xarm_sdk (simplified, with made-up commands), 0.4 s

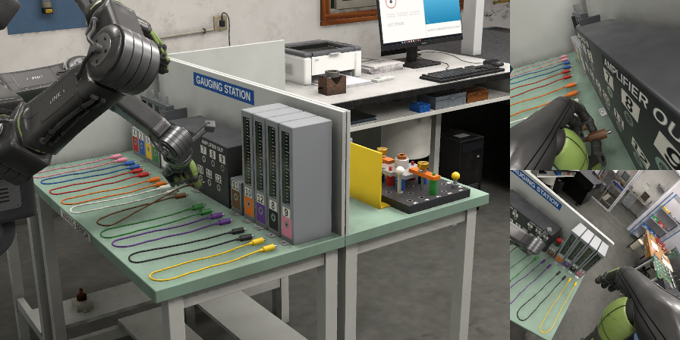R 303 -168 440, 0 0 -100, 100 0 0, 96, tips 15 -12 123, 21 106 124, 4 106 125, -13 107 122, -28 104 102. L 600 166 40, 43 1 -90, -2 -100 -2, 2, tips 18 -34 106, 19 -58 108, 6 -44 64, -10 -41 57, -22 -41 51. Base. Camera -267 -1538 710, 50 81 -31, 85 -53 -3
right.set_servo_cartesian([302.7, -168.0, 439.8, -179.9, 0.0, 90.0])
right.set_gripper_position(850)
right.move_thumb(15.0, -12.0, 123.1)
right.move_index(21.1, 105.6, 124.2)
right.move_middle(4.0, 106.3, 125.3)
right.move_ring(-12.5, 106.7, 121.6)
right.move_little(-28.1, 104.4, 102.2)
left.set_servo_cartesian([600.0, 166.0, 39.6, -178.8, -25.7, -1.9])
left.set_gripper_position(19)
left.move_thumb(18.0, -34.0, 106.0)
left.move_index(18.9, -57.9, 107.7)
left.move_middle(6.4, -44.5, 63.6)
left.move_ring(-9.7, -41.2, 56.9)
left.move_little(-21.7, -41.0, 51.5)
base.move(0.0, 0.0, 0.0)

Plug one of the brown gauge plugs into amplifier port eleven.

right.set_servo_cartesian([301.9, -167.8, 440.0, -180.0, 0.0, 90.0])
left.set_servo_cartesian([605.0, 167.0, 37.7, -179.0, -26.4, 0.3])
left.set_gripper_position(0)
left.move_thumb(18.8, -39.0, 104.0)
left.move_index(19.8, -52.9, 105.6)
left.move_middle(6.5, -44.6, 63.6)
left.move_ring(-9.7, -42.2, 55.9)
left.move_little(-21.4, -41.1, 51.1)
